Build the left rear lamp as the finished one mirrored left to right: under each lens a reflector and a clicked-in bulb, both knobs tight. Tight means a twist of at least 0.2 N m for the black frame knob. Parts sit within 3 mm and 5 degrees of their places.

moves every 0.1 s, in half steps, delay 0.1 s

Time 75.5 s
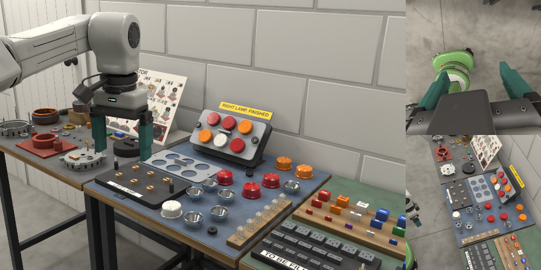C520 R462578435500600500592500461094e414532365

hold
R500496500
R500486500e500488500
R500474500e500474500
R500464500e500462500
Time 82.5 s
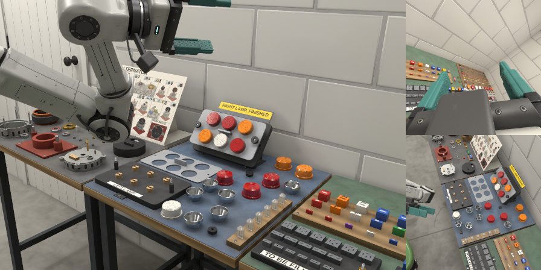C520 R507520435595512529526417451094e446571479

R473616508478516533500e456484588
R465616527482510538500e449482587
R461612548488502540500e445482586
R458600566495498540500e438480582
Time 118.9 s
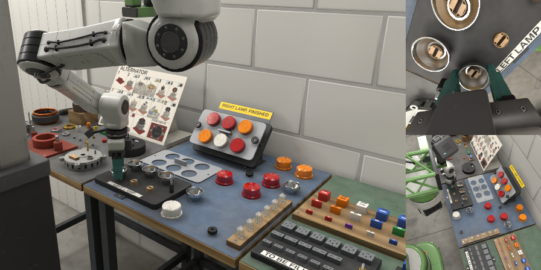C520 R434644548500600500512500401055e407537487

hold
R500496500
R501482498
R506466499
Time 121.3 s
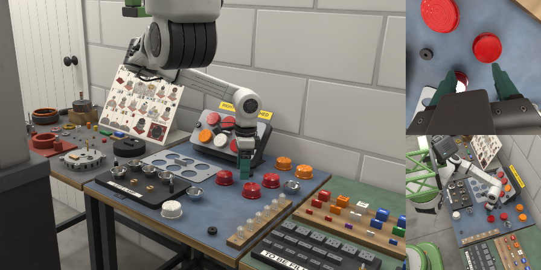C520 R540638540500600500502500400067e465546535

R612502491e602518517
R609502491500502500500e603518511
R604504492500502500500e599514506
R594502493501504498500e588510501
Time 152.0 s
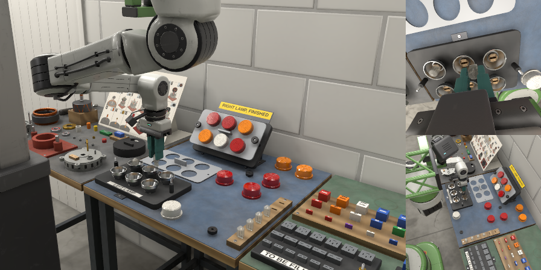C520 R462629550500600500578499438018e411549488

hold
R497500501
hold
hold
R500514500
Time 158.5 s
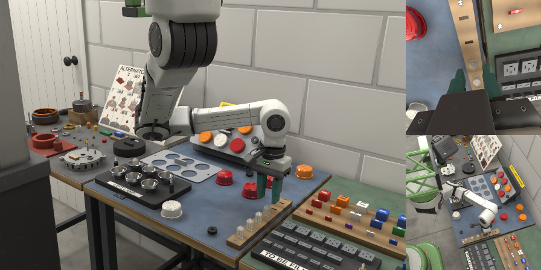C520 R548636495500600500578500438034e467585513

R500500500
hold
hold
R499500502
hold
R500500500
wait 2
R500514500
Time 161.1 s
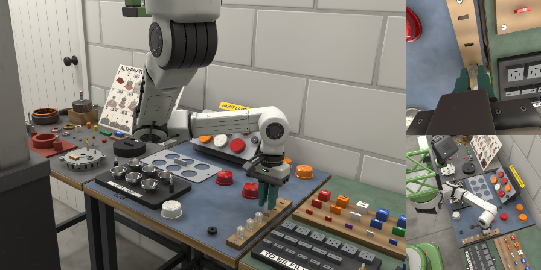C520 R547638496500600500578500438018e465585512

R445448533
R421474546e415454498
R410490553
R408496554
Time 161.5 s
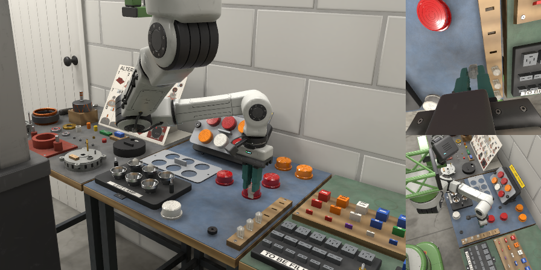C520 R532631505500600500578500438018e449576511

R410496555
R410498555
R408498554
R407496556
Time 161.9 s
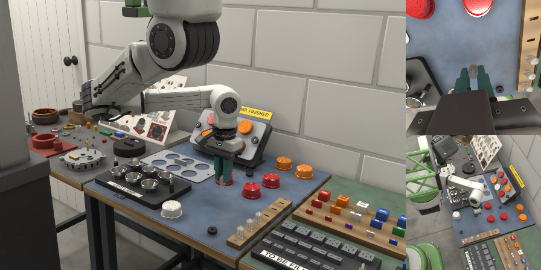C520 R512630517500600500578500438018e430566504

R407496556
R410496555
R410496555
R410496555
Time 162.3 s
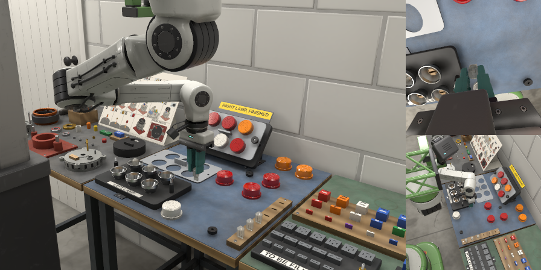C520 R493629529500600500578500438018e418558494

R412496552
R420498548e473470475
R440498537
R462498525
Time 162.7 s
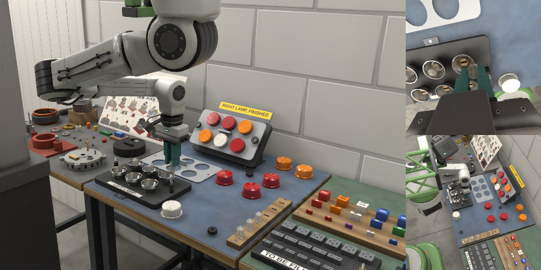C520 R476629539500600500578500438018e413552489

R482498512
hold
R500500500
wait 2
R500510500
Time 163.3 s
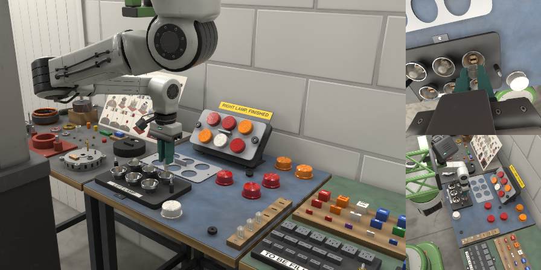C520 R474629540500600500578500438018e412551488

R498524499
R501534498
R501536498
R500528500
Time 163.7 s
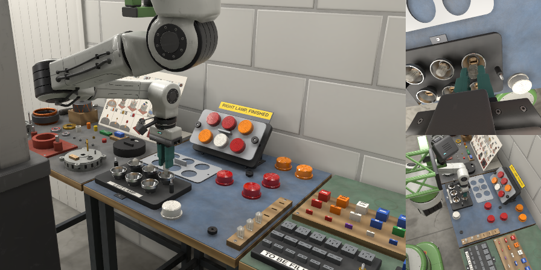C520 R474634540500600500578500438018e413555488

R500518500
R500510500
hold
hold
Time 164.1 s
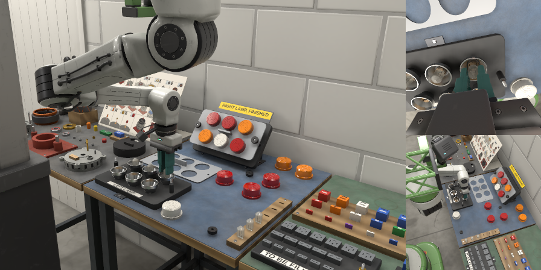C520 R474638540500600500578500438018e414556488

R501510498
R501518498
R500520500
R500522500
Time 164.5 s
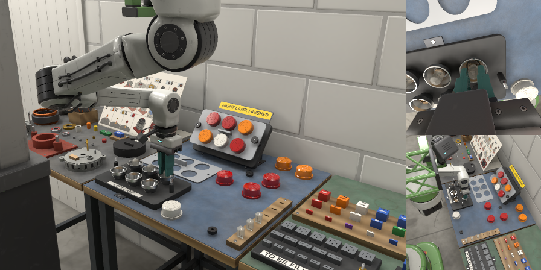C520 R474639540500600500578500438018e414557488

R500524500
R500522500
R500514500
R500504500
R500500500
R500498500
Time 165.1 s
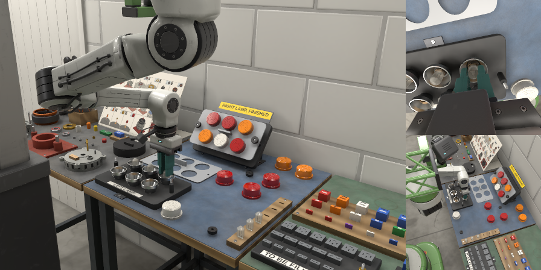C520 R474639540500600500578500438018e414557487

hold
hold
R500498500500500500510
R500498500500500500509
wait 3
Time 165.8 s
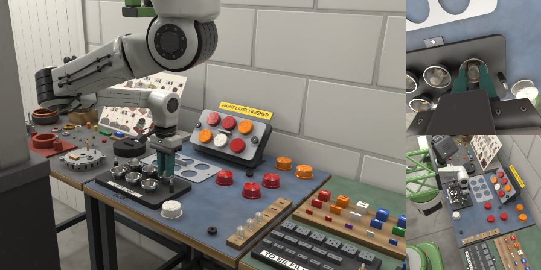C520 R474639540500600500579500438028e414557487

hold
R500490500
R501476498
R510458492e493474507
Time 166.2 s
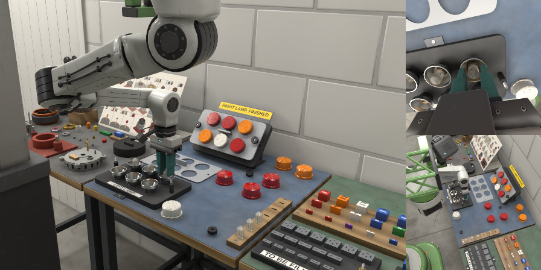C520 R474637540500600500578500438027e413556487

R524440482
R544446467500500500507
R564474447
R578498437
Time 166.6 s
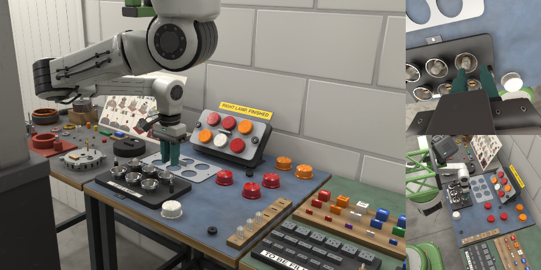C520 R479628536500600500578500438027e413552489

R583508433
R583512433
R583512433
R583512433
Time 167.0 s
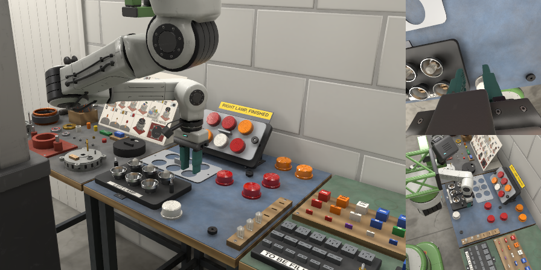C520 R498629521500600500579500438034e421561496

R582512435
R582514435e565548539
R582514435e574552537
R582512435
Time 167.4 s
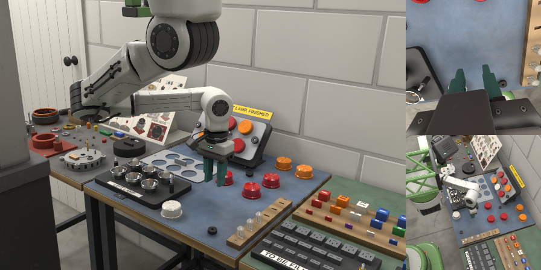C520 R516632506500600500579500438034e435572504

R583512433
R581512436
R575510442
R558508452e572534507
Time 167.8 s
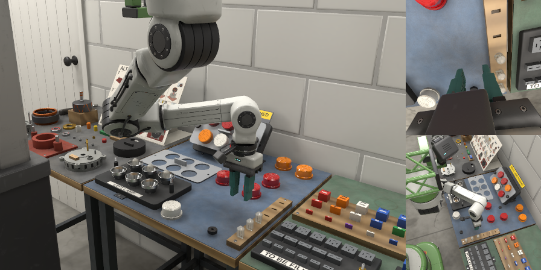C520 R533634492500600500579500438034e454585507

R539506466e553508518
R522504481e531494523
Re513494513
hold
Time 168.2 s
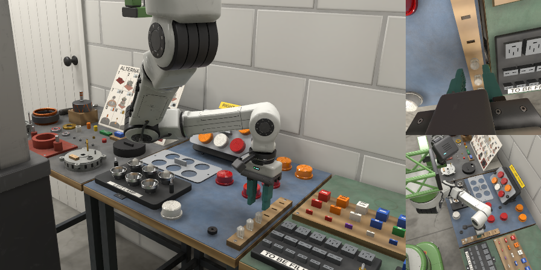C520 R541636486500600500579500438034e462586510

hold
R500516500
R500534500
R500538500
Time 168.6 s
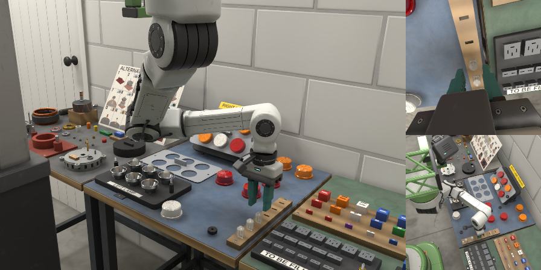C520 R541638486500600500579500438034e461586510

R500530500
R500518500
hold
hold
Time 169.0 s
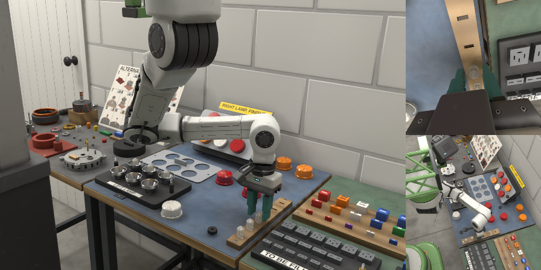C520 R541644486500600500578500438034e461587509

R500498500500500500466
hold
hold
hold
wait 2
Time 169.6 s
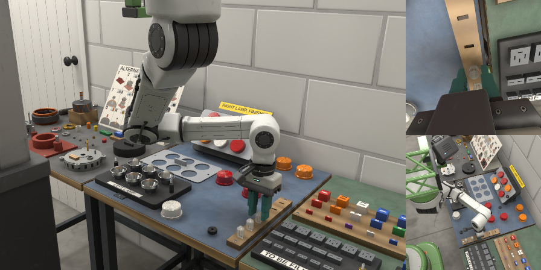C520 R541644486500600500578500438020e461586509

hold
hold
R501496498
R501484498
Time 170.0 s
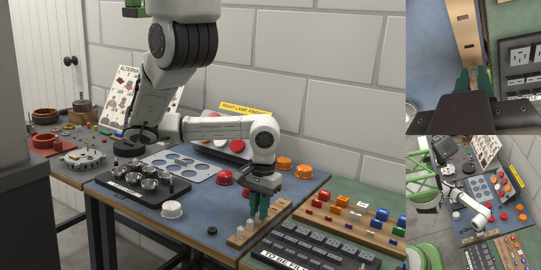C520 R541643486500600500578500438018e461586509

R497466501
R480446508
R458438516
R430456525
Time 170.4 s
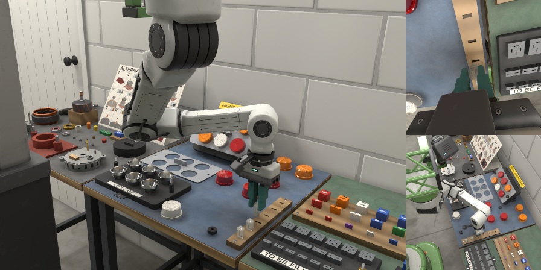C520 R537633488500600500578500438018e457583511

R410480534
R398494538
R398496538
R398498538
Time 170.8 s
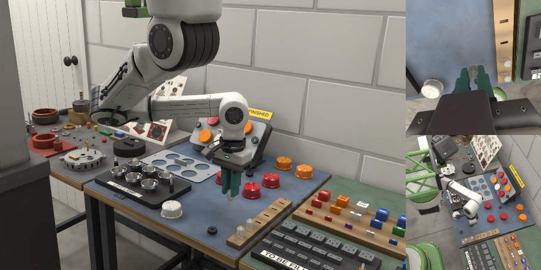C520 R516630496500600500579500438018e433569505

R398498538
R397498542
R401498544
R403498548
